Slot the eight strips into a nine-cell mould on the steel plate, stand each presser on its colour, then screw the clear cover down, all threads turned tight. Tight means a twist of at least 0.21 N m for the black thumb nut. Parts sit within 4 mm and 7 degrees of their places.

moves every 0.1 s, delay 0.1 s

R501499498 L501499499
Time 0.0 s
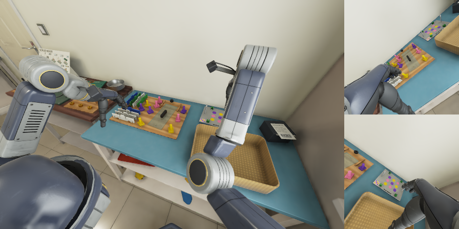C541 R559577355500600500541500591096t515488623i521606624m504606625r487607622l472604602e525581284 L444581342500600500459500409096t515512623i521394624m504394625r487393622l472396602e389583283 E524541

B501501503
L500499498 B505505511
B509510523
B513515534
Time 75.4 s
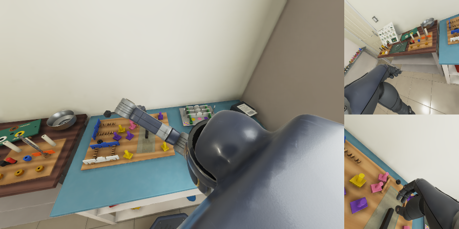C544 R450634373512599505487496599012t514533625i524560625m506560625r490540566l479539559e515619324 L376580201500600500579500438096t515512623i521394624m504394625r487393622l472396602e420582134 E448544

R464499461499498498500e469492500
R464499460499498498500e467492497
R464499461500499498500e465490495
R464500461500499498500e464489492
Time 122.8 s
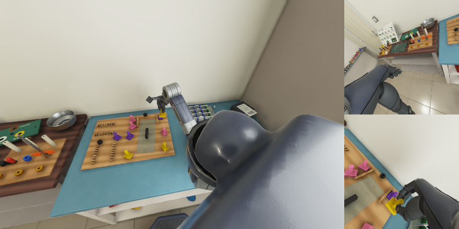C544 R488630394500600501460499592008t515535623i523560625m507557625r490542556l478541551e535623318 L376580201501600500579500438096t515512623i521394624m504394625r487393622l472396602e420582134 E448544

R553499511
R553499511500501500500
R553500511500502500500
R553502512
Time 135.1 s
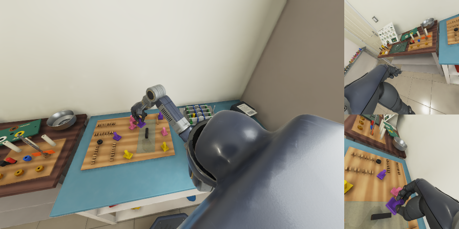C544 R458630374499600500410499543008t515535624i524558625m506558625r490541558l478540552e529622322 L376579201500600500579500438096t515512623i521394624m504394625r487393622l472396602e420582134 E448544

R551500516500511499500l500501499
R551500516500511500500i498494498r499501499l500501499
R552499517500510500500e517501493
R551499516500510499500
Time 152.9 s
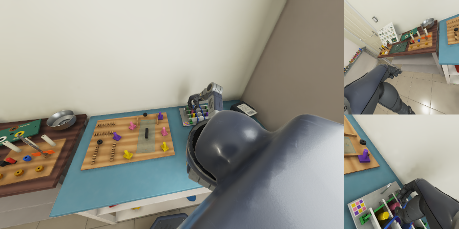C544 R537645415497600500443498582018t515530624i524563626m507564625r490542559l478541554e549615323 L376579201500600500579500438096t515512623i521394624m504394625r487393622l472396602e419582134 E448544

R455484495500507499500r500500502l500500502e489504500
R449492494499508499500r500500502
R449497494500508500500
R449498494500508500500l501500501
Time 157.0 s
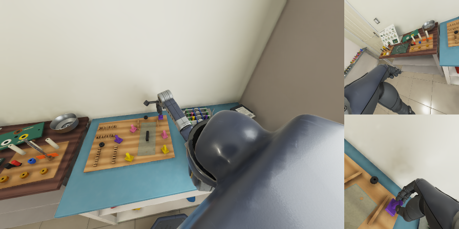C544 R480650409500600500471500596008t515534624i525556626m506558625r490540561l479540555e529621322 L376580201500600500579500438096t515512623i521394624m504394625r487393622l472396602e419582134 E448544

Rr500501497l500501498 L501499500
hold
hold
R502493500500502500500r500501498l500501498
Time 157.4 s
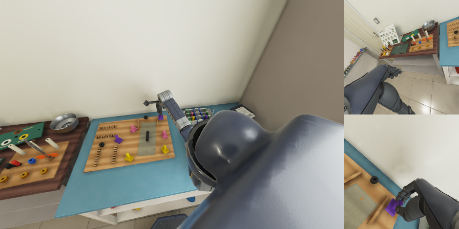C544 R480650409500600500471500596008t515534624i525556626m506557625r490541558l478540553e529621322 L376580201501600500579500438096t515512623i521394624m504394625r487393622l472396602e420582134 E448544

R502485500500505500500
R505478500500509500500
R509473500500514500500t502511497i498493497r500502499l500501500
R516472501500517500500
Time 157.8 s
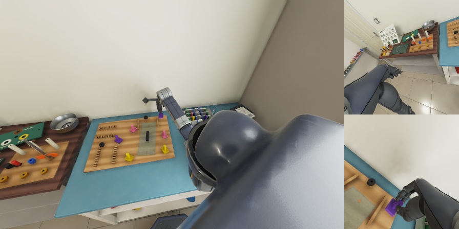C544 R480646409500600500477500597008t515534624i525556626m506557625r490542556l478541551e528620323 L376580201500600500579500438096t515512623i521394624m504394625r487393622l472396602e419582134 E448544

R521474501500517500500
R527480502500517500500
R531486503500518499500
R533491503500518499500
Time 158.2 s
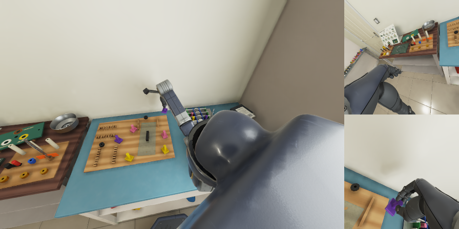C544 R490634410500600500505500600008t515534624i524556625m506557625r490543556l478542551e528618326 L376580201501600500579500438096t515512623i521394624m504394625r487393622l472396602e420582134 E448544

R534495503500517500500
R534498503500517500500
R534499503500518500500
R535499503500518500500e507497503
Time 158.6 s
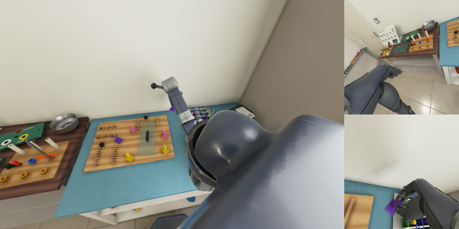C544 R504631412500600500532500595008t515534624i524556625m506557625r490543556l478542551e530618326 L376580201500600500579500438096t515512623i521394624m504394625r487393622l472396602e419582134 E448544

R535500503500517500500
R534500503500517499500
R534499503500518499500
R534499503500517500500
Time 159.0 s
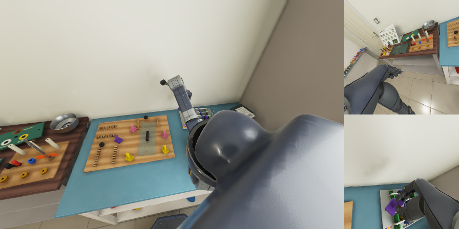C544 R517631413500600500553500585008t515534624i524556625m506557625r490543556l478542551e532617327 L376579201500600500579500438096t515512623i521394624m504394625r487393622l472396602e419582134 E448544

R534500503500517500500
R534502503500518500500
R534504503500518500500
R533508503500517500500
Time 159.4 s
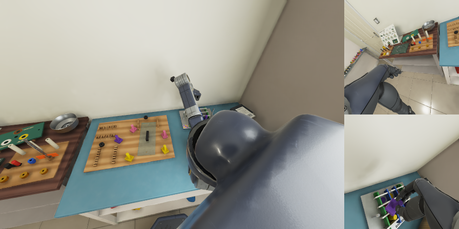C544 R534631415500600500576500565008t515534624i524556625m506557625r490543556l478542551e534614329 L376579201500600500579500438096t515512623i521394624m504394625r487393622l472396602e419582134 E448544

R531512502500517500500
R525517502500516499500
R518521501500513499500
R509519500500508500500
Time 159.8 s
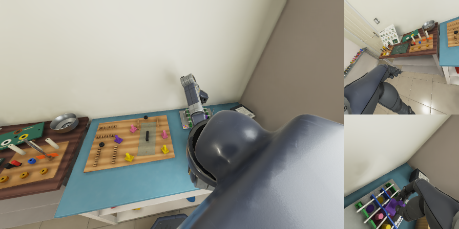C544 R546636416500600500589500545007t515534624i524556625m506557625r490543556l478542551e535612331 L376579201500600500579500438096t515512623i521394624m504394625r487393622l472396602e419582134 E448544

R503514499
R500507499
R500502499
hold
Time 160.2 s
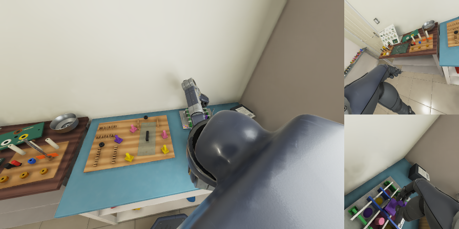C544 R550644416500600499593500536008t515534624i524556625m506557625r490543556l478542551e534612331 L376579201500600500579500438096t515512623i521394624m504394625r487393622l472396602e419582134 E448544

hold
R500501500500503499500
R499502500500506497500
R499503499500505498500
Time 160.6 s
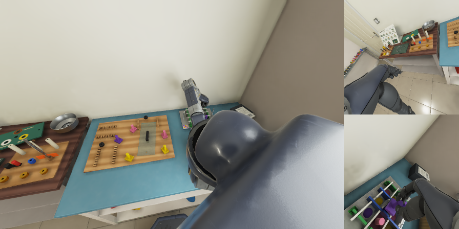C544 R550644417501600499594499535007t515534624i524556625m506557625r490543556l478542551e534612331 L376579201500600500579500438096t515512623i521394624m504394625r487393622l472396602e419582134 E448544

R500503499
R501505499
R501506499
R501506499
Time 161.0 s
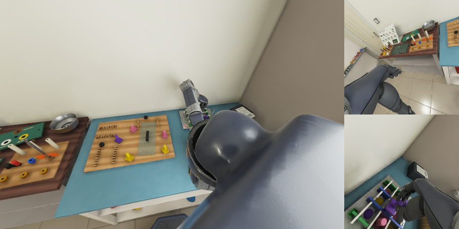C544 R549646416503600499595498530007t515534624i524556625m506557625r490543556l478542551e533612332 L376579201500600500579500438096t515512623i521394624m504394625r487393622l472396602e419582134 E448544

R501505499e503499500
R500503499
Rt503511497
hold
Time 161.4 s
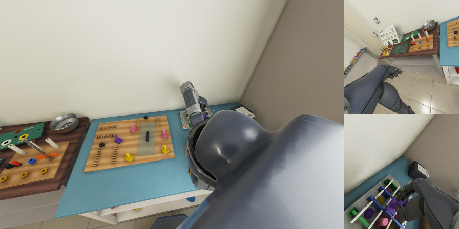C544 R549649416503600499595498530007t515534624i524556625m506557625r490543556l478542551e534612331 L376580201500600500579500438096t515512623i521394624m504394625r487393622l472396602e419582134 E448544

hold
R501504500
R501509500
R501513499
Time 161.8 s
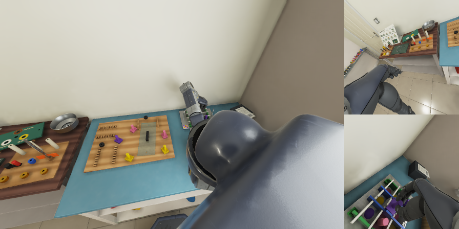C544 R549650417503600499595498530008t516534624i524556626m506557625r490543556l478542551e534612331 L376580201500600500579500438096t515512623i521394624m504394625r487393622l472396602e419582134 E448544

R501513499t502509497i498494498m500497498
R500511499t501503499i499498499m500499499
R500507499t500499500i500501500m500501500
Rt500498500i500502500m500502500
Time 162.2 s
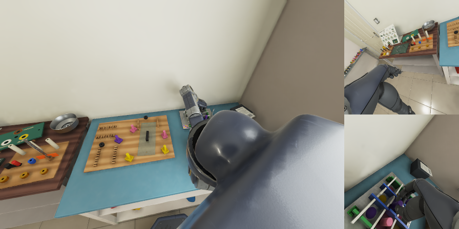C544 R549655416503600499595498530008t516533624i524556626m506557625r490543556l478542551e533613331 L376580201500600500579500438096t515512623i521394624m504394625r487393622l472396602e419582134 E448544

Rt500497500i500503500m500503500
Rt500497500i500503500m500504500
R501498499
R501492499t500501500m500501500
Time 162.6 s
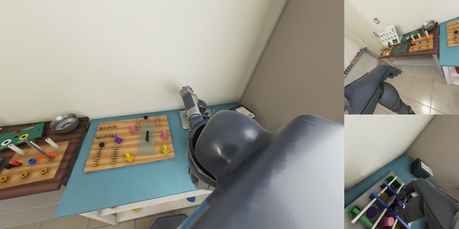C544 R549656416503600499595498530015t516530624i524560626m506561625r490543556l478542551e533613330 L376580201500600500579500438096t515512623i521394624m504394625r487393622l472396602e419582134 E448544

R500485499500499500500t500501500i500503500m500501500r500498502l500499502
R495480496500495500500r500499504l500499503
R489479491500489500500t499497500i500505500m500504500r500498507l501498505
R483484486499485500500m500503500l501499503
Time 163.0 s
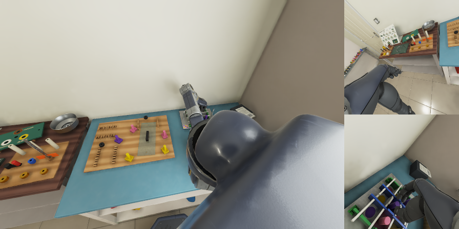C544 R549652416503600499595498532017t516530624i524562626m506563625r490542557l478542552e534614330 L376580201500600500579500438096t515512623i521394624m504394625r487393622l472396602e419582134 E448544

R479490484499483500500r500500504l501498503
R477495483500482501500r500500502l501499503
R477497483500481501500r500500502
R477498483500482500500l500500502
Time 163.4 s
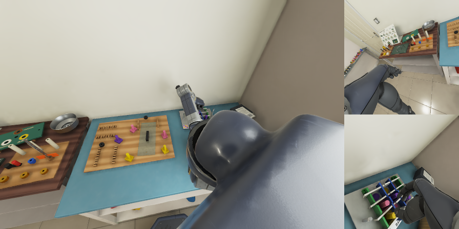C544 R541646411503600499585498553023t515528624i524566626m506566625r490541563l479539557e534621322 L376580201500600500579500438096t515512623i521394624m504394625r487393622l472396602e419582134 E448544

R477499483500482500500r500499501e502512482
R477500483499482501500r500499501e503510482
R478500483499482501500
R477499483500481500500
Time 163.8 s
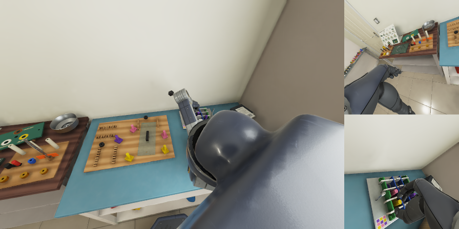C544 R529645402502600500564498577023t515528624i524566626m506566625r490540565l479539559e535626314 L376580201501600500579500438096t515512623i521394624m504394625r487393622l472396602e419582134 E448544

R477500482500482500500
R477500483499482501500
R477500483499482501500
R478500483500482501500
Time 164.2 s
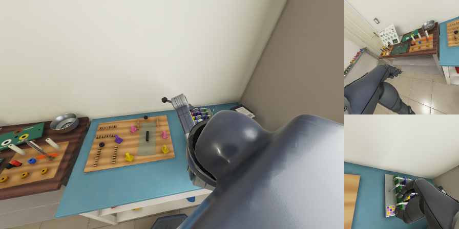C544 R520645396502600500543499590023t515528624i524566626m506566625r490540566l479539559e534630306 L376580201500600500579500438096t515512623i521394624m504394625r487393622l472396602e419582134 E448544

R478500483500482501500
R478500483500482500500
R477500484500482500500
R477500483499482501500
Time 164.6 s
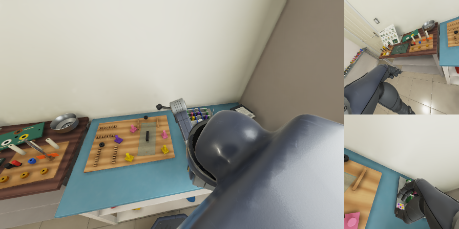C544 R508645388502600501513499599023t515528624i524566626m506566625r490540566l479539559e532633299 L376580201500600500579500438096t515512623i521394624m504394625r487393622l472396602e419582134 E448544

R478501483499481501500
R478503483500481501500e501503490
R478504484500482501500
R479507484500482501500
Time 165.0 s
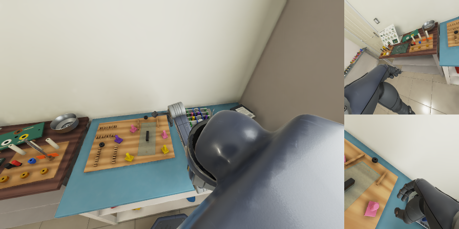C544 R497646380501600501484500599023t515528624i524566626m506566625r490540566l479539559e532634294 L376580201501600500579500438096t515512623i521394624m504394625r487393622l472396602e419582134 E448544

R480511485500483500500
R486514489499488500500
R493514494499494501500
R498508498500498501500
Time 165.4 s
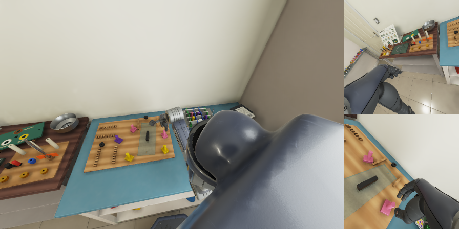C544 R489650374501600500461500592023t515528624i524566626m506566625r490540566l479539559e531635290 L376580201501600500579500438096t515512623i521394624m504394625r487393622l472396602e419582134 E448544

hold
R501500500500500500500
hold
R501501500
R501504500
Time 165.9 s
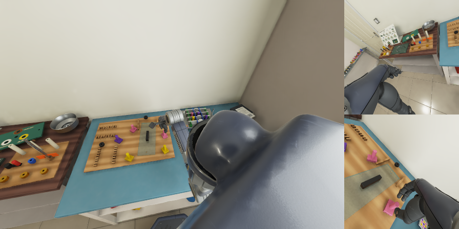C544 R488652374500600500459500591023t515528624i524566626m506566625r490540566l479539559e530635288 L376580201501600500579500438096t515512623i521394624m504394625r487393622l472396602e419582134 E448544

R501508500
R501510500
R502509500t500504500i499494500m500496500
R502508500m500495500
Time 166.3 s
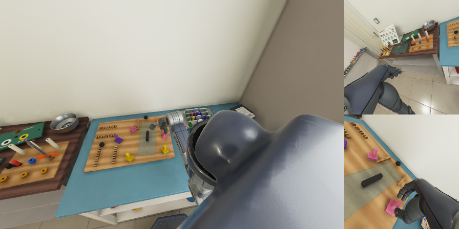C544 R488656374500600500459500591023t515528624i524566626m506566625r490540566l479539559e530635286 L376580201501600500579500438096t515512623i521394624m504394625r487393622l472396602e419582134 E448544

R501508500t500504500i500493499m500495500
Rt500504500i500493499m500495500
R501501500t500504500m500495500
Rt500499500i500501500m500495500
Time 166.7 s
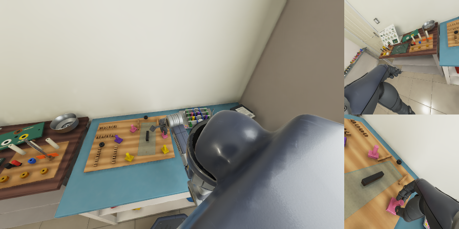C544 R488659374500600500459500591011t515532624i524558625m506559625r490540566l479539559e529636285 L376580201501600500579500438096t515512623i521394624m504394625r487393622l472396602e419582134 E448544

Ri500501500m500495500
R501499499t501505499i499497499m500499499
R501493499t501511497i499495499m500499498r500501498l500500498
R501487500t500508498i499497499m500500499r500500497l501500497
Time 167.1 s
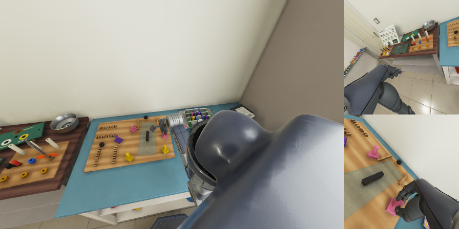C544 R488658373500600500459500591010t515532624i524557625m507556625r490540566l479539559e529636285 L376580201501600500579500438096t515512623i521394624m504394625r487393622l472396602e419582134 E448544

R502480501500506500500t500507498i499496499m500498499
R504475502500512500500t501507498m499497498r500500497l501501497
R507475503500515500500t501508498i499495498m499496498r500500497
R510476505500517500500l500500498
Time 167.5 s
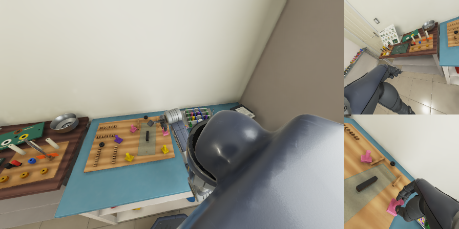C544 R489649374500600500470500595009t515533624i523558626m506557625r491540562l479540555e530635289 L376580201501600500579500438096t515512623i521394624m504394625r487393622l472396602e419582134 E448544

R514479507500518500500m500497499r499500497l500500498
R517482508500518500500
R520486510500518500500e505495517
R522490511500518500500r500501498l500501499
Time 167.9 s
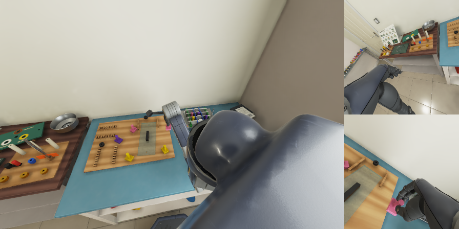C544 R494641377500600500494500600009t515533624i523557625m506557625r490540559l479540553e531634296 L376580201501600500579500438096t515512623i521394624m504394625r487393622l472396602e419582134 E448544

R523493512499518500500
R523495512499517500500
R524497512500517500500
R524499512500518500500r500502499l500501499
